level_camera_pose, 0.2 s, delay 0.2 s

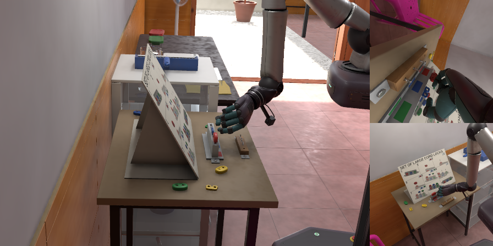R 114 528 1314, -92 39 -5, 7 3 -100, 17, tips 17 25 107, 17 69 107, 6 44 71, -10 41 61, -22 39 56. Base. Camera 1373, 2 37 93, 100 -4 0
R529632579408539495507503400017t500500500i500500500m500500500r500500500l500500500 B500500500

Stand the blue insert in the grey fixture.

R529632579408539495507503400015t501503500i500497500m500499503r500499505l501500503
